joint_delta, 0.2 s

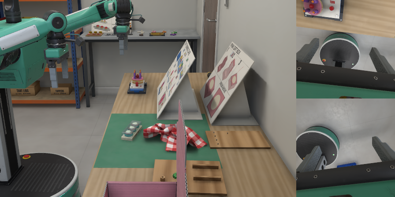R joints 154 82 -131 116 -73 107 -146, 419 -468 223, 0 0 -100, 0 -100 0, 110. L joints 109 19 -91 88 108 -96 70, 579 17 233, 0 0 -100, 0 -100 0, 110. Torso joints 468. Base. Camera 844 -1660 582, -8 94 -34, 100 9 -1

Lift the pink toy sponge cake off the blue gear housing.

R499499499499500499499500 L500499500498500500499500 B510564453
